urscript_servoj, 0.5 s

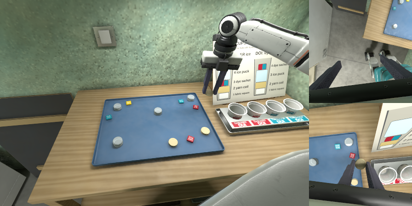R joints 79 72 -70 87 86 -99 50, 455 -478 115, 0 0 -100, -59 -81 0, 35. L joints -9 140 42 92 -36 107 -146, 342 278 426, 0 0 -100, 0 -100 0, 128. Torso joints 376. Base. Head -28 43. Camera 143 -39 491, 65 -34 -68, -47 -88 0
servoj([1.3810, 1.2601, -1.2242, 1.5250, 1.5011, -1.7319, 0.8770]) # right
rq_move(186) # right
servoj([-0.1484, 2.4497, 0.7367, 1.6071, -0.6318, 1.8601, -2.5409]) # left
rq_move(0) # left
set_torso([0.376])
set_base([0.000, 0.000, 0.0000])
set_head([-0.4890, 0.7511])

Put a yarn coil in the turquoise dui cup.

servoj([1.3072, 1.5675, -1.1962, 1.4906, 1.5559, -1.6851, 0.5502]) # right
rq_move(193) # right
set_base([0.000, 0.000, -0.0003])
set_head([-0.4879, 0.7508])
